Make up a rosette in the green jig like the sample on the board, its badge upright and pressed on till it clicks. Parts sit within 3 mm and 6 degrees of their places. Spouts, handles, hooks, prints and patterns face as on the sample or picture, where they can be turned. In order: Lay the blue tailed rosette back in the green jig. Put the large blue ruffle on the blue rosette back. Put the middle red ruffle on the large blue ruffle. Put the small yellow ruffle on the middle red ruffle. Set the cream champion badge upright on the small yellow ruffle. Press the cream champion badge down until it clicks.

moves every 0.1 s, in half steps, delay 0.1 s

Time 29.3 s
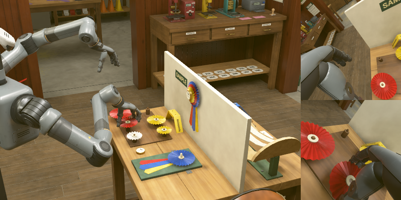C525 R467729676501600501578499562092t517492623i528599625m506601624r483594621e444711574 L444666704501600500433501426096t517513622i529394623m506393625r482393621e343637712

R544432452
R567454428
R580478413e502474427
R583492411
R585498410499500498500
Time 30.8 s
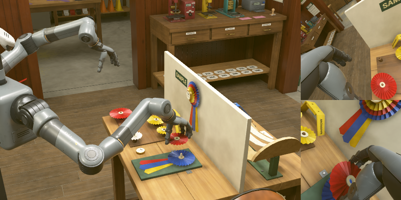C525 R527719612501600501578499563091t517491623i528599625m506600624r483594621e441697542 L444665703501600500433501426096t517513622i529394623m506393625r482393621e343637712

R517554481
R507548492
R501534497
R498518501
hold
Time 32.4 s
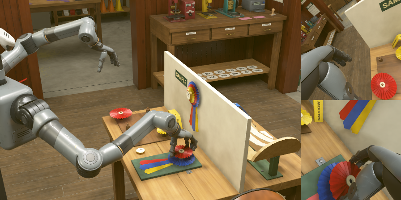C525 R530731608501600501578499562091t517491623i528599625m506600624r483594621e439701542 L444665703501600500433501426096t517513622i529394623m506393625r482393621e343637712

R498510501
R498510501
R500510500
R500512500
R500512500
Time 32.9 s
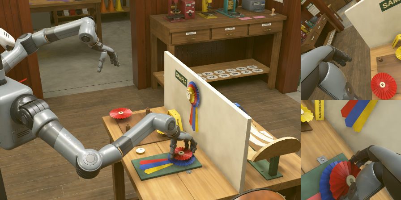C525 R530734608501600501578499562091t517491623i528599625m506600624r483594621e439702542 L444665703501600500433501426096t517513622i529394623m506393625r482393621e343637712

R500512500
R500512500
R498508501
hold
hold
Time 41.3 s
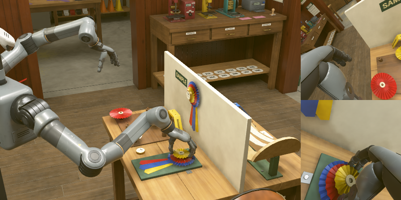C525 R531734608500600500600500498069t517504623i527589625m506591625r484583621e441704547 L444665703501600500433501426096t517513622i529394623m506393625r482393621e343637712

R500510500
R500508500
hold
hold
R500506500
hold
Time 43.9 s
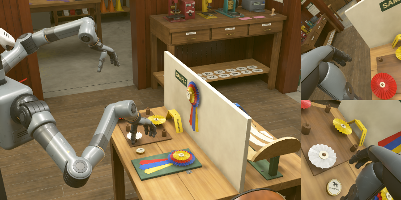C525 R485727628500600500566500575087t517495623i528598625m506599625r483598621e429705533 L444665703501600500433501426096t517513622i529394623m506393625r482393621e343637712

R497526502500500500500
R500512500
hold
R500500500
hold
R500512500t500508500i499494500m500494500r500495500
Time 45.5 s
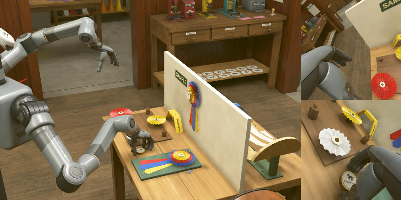C525 R484743628501600501566499575056t516510623i527582625m506584625r484583621e424710532 L443665703501600500433501426096t517513622i529394623m506393625r482393621e343637712

Rr501494500
Rt501512499i500495499m500496499r501493500
Rt501511499i500496500m500496500r501492500
Rt501510499i500496500m500496500r500495500
R500504500i500496500m500496500r500496500
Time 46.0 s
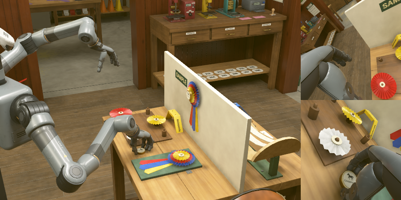C525 R484743628501600501566499575041t517519623i526575624m506578624r485575621e424710532 L443665703501600500433501426096t517513622i529394623m506393625r482393621e343637712

Rt501509499i500495499m500496499r500496500
Rt501509499i500494499
R500500500500500500500m500497500
Rt501510498r500499500
Rm500497500r500499500
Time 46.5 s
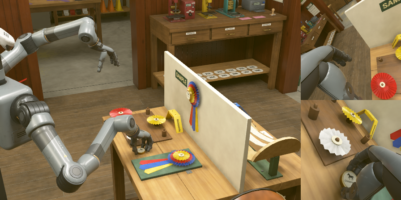C525 R484743628501600501566499575038t517520623i526574624m506575624r485570621e424710532 L444665703501600500433501426096t517513622i529394623m506393625r482393621e343637712

Ri500494499m500496499
hold
R500496500t501506500i500495500m500497500r500499500
R500482500
R500460500500502500500
R500438500500506500500t501507499
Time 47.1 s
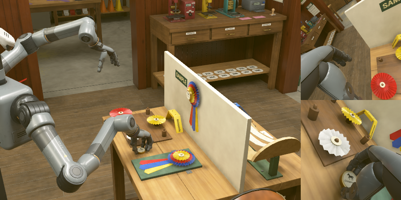C525 R484741628501600501566499575038t517520624i526574625m506575625r485569621e424709532 L444665703501600500433501426096t517513622i529394623m506393625r482393621e343637712

R505422497500514500500
R525410491500526500500
R546412481498540501500
R573438470498548501500t501508499
R591468462500552500500
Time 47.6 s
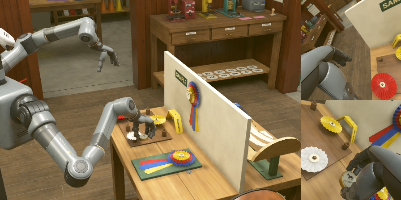C525 R490720626501600501580499560038t517520624i526574625m506575625r485569621e431705535 L444665703501600500433501426096t517513622i529394623m506393625r482393621e343637712

R600488457500554500500
R602498456498552501500i500495499m500497499
R600504457497546499500t501510498i500494499
R594510458499538498500
R579524464499528498500e517490518
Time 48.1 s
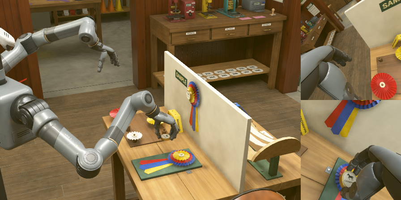C525 R516716614499600500599501516037t517520624i526574625m506575625r485569621e440701543 L444665703501600500433501426096t517513622i529394623m506393625r482393621e343637712

R562538472499516498500e510496513
R540548482499506498500e501504506
R523550492
R510542497t501509499
R502530499502500499500t501506499i500496499
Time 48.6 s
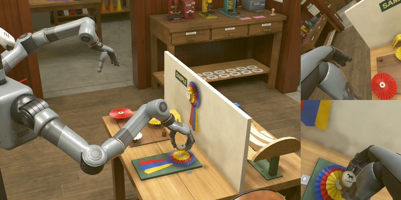C525 R531726608500600500600500502037t517521623i526574625m506575625r485569621e442701547 L444665703501600500433501426096t517513622i529394623m506393625r482393621e343637712

R499516498
Rt501507499m500498499
hold
hold
hold
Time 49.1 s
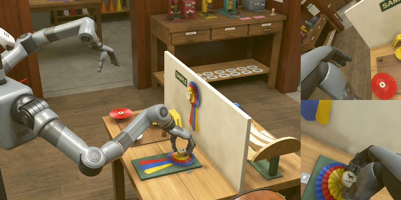C525 R531730608500600501600500502038t517520624i526574625m506575625r485569621e441702546 L444665703501600500433501426096t517513622i529394623m506393625r482393621e343637712

hold
R498502501
R499506503500502500500
R499508503
R499508503500502500500
R498508501
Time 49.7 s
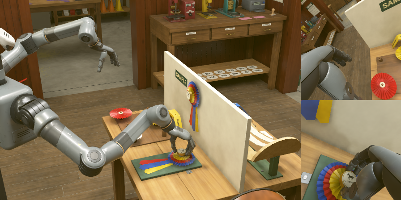C525 R531731608500600501600500501038t517520624i526574625m506575624r485569621e441703547 L444665703501600500433501426096t517513622i529394623m506393625r482393621e343637712

R500508500
R500510500
R500510500
hold
hold
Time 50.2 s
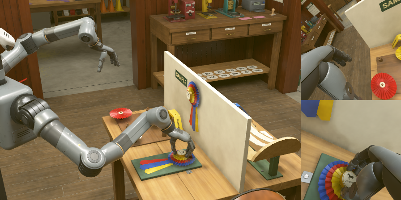C525 R531733608500600501600500500038t517520624i526574625m506575624r485569621e441704547 L444665703501600500433501426096t517513622i529394623m506393625r482393621e343637712

R500504500t500509499i500495499
Rt501510498i500494499m500497500
R500500500
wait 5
Rt501508499i500495499
Rt500503500i500498500m500499500
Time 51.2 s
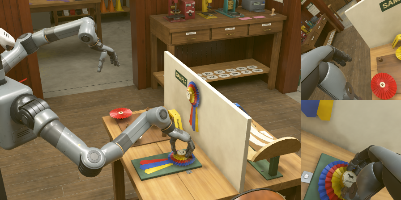C525 R531733608500600501600500500037t517521623i526574624m506575625r485569621e441704547 L444665703501600500433501426096t517513622i529394623m506393625r482393621e343637712

Rt500499500i500501500m500501500
Rt500499500r500501500
Rt500499500i500502500m500502500r500503500
Rt500498500i500502500m500503500r500504500
Rt500495500i500505500m500505500r499506500
Rt500493500i501506500m500506500r499511500
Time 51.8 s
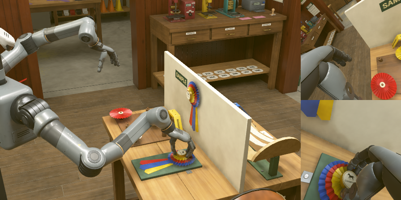C525 R531733608500600500600500500043t516518623i526576625m506578625r485572621e441704547 L444665703501600500433501426096t517513622i529394623m506393625r482393621e343637712

Rm500505500
hold
Rm500501500
R500494500t501500500
R500484500m500499500
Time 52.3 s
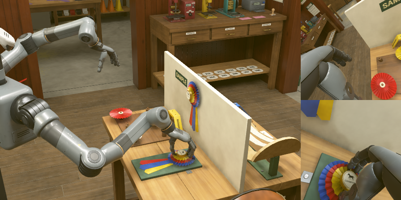C525 R531733608500600500600500500054t516511623i527582624m506583625r484582621e441704547 L444665703501600500433501426096t517513622i529394623m506393625r482393621e343637712

R500478500
R500476500
R509480500
R523484501
R537494500
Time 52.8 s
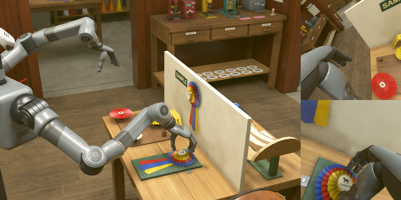C525 R532728608500600501600500500054t517512623i527582624m506582625r484582621e442702548 L444665703501600500433501426096t517513622i529394623m506393625r482393621e343637712

R544502500
R534508499
R519512501
R507514501
R502514499
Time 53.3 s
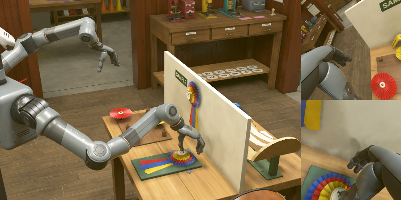C525 R541730608500600500600500500054t517512623i527582624m506582625r484582621e446700553 L444665703501600500433501426096t517513622i529394623m506393625r482393621e343637712

R500514500
R497516499
R499522498
R500528500
R500534500
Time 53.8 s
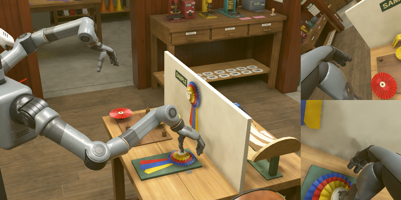C525 R541731608500600501600500500054t517512623i527582624m506582625r484582621e445701553 L443665703501600500433501426096t517513622i529394623m506393625r482393621e343637712

R499540498t500499501
R501546497
R501552497
hold
R500552496t501500501
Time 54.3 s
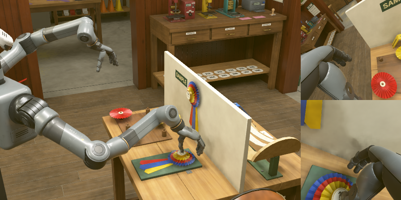C525 R541731609499600502600501501054t516511623i527582624m506582625r484582621e446701554 L442665703501600500433501426096t517513622i529394623m506393625r482393621e343637712

hold
hold
R499522498
R496488498t502499501
R490442499
R473398497t500499500e505470476
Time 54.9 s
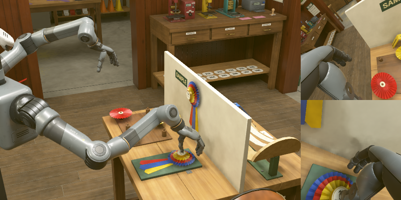C525 R540731608498600501600502501053t517512624i527582624m506582625r484582621e446701554 L444665703501600500433501426096t517513622i529394623m506393625r482393621e343637712

R449394492
R439412489499500498500
R440436488
R448456490
R458468491
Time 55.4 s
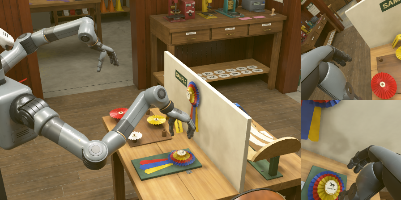C525 R528707606501600501600499500054t517511624i527582624m506582625r484582621e445696546 L443665703501600500433501426096t517513622i529394623m506393625r482393621e343637712

R466474492
R479484496
hold
hold
hold
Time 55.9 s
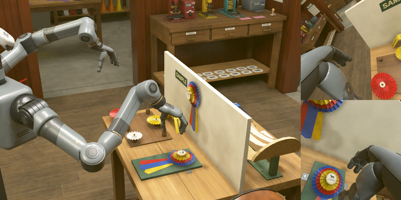C525 R521701605500600500600500500054t517511624i527582624m506582625r484582621e443696543 L443665703501600500433501426096t517513622i529394623m506393625r482393621e343637712

hold
hold
hold
R498500501
hold
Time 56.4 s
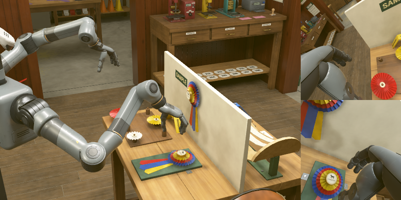C525 R521701605500600500600500500054t517511624i527582624m506582625r484582621e443696544 L444665703501600500433501426096t517513622i529394623m506393625r482393621e343637712

hold
hold
hold
hold
hold
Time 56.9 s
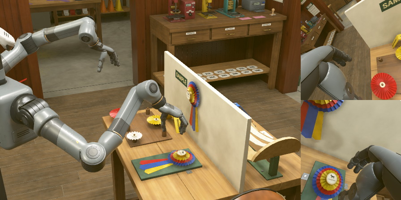C525 R521701605500600500600500500054t517511624i527582624m506582625r484582621e443696544 L444665703501600500433501426096t517513622i529394623m506393625r482393621e343637712

hold
hold
hold
hold
hold
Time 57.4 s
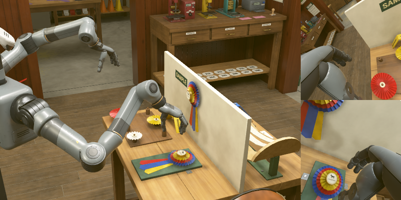C525 R521701605500600500600500500054t517511624i527582624m506582625r484582621e443696544 L444665703501600500433501426096t517513622i529394623m506393625r482393621e343637712

done
